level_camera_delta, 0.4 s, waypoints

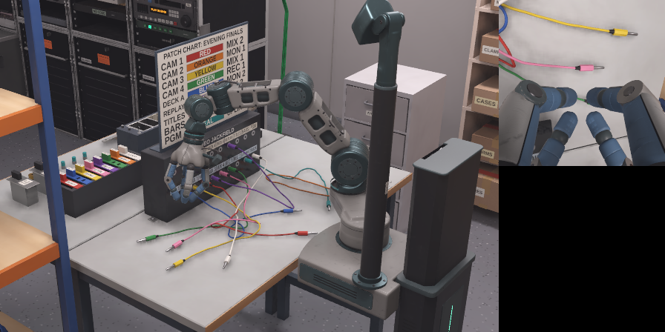R -187 1019 1946, -17 96 -23, -97 -20 -11, 23, tips 0 -21 157, 21 0 158, 0 21 158, -21 0 158. Base. Camera 2016, 0 43 90, 100 0 0

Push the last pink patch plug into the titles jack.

R480586458472507523499t500500500i501500499m500501499r500500499 B500500500
